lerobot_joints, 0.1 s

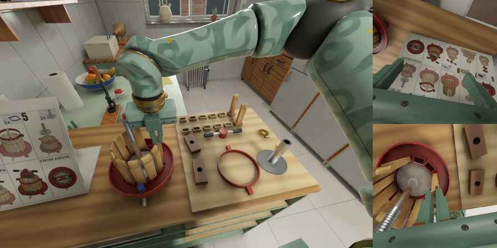R joints 126 14 -107 100 -93 89 58, 440 -10 1016, 0 2 -100, -7 -100 -2, 6. L joints 153 76 -109 121 158 -131 94, 382 356 1142, 17 0 -99, 0 100 0, 110. Torso joints 278. Base. Head -16 43. Camera 171 -22 1318, 70 -20 -69, -27 -96 0
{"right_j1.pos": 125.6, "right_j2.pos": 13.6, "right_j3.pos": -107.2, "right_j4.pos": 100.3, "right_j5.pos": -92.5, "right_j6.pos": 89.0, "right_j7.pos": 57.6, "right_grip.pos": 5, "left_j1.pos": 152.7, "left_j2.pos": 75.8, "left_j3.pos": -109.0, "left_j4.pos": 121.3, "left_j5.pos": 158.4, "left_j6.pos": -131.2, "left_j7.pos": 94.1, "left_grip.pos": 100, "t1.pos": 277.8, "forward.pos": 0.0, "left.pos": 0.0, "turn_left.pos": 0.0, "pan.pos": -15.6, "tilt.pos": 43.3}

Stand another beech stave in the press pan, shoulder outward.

{"right_j1.pos": 125.5, "right_j2.pos": 13.4, "right_j3.pos": -107.4, "right_j4.pos": 100.8, "right_j5.pos": -93.1, "right_j6.pos": 88.5, "right_j7.pos": 58.4, "right_grip.pos": 20, "left_j1.pos": 152.7, "left_j2.pos": 75.7, "left_j3.pos": -109.0, "left_j4.pos": 121.3, "left_j5.pos": 158.4, "left_j6.pos": -131.2, "left_j7.pos": 94.0, "left_grip.pos": 100, "t1.pos": 277.8, "forward.pos": 0.0, "left.pos": 0.0, "turn_left.pos": 0.0, "pan.pos": -15.5, "tilt.pos": 43.3}
